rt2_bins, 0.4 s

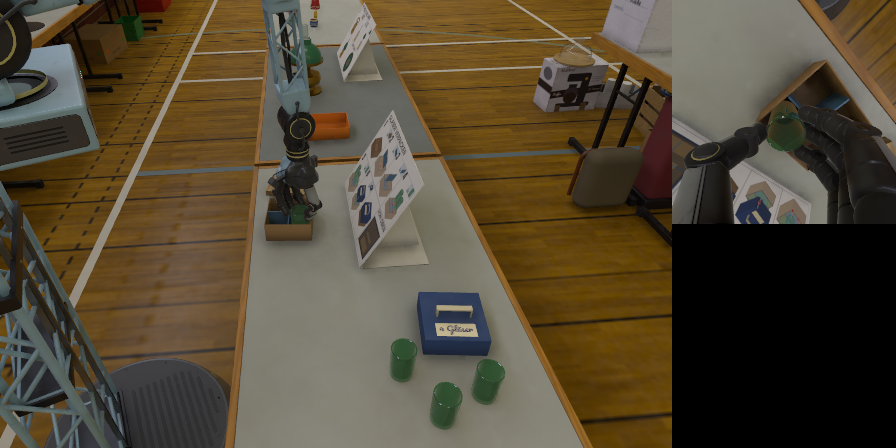R 608 100 91, -1 3 -100, -30 95 3, 48, tips 0 -34 175, 30 26 176, 0 37 178, -30 26 176. Base. Camera 208 -919 893, 35 70 -62, 89 -46 -1

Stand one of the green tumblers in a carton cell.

0 128 128 130 128 128 128 171 128 120 129 128 129 128 128 139 130 128 129 128 128 128 128
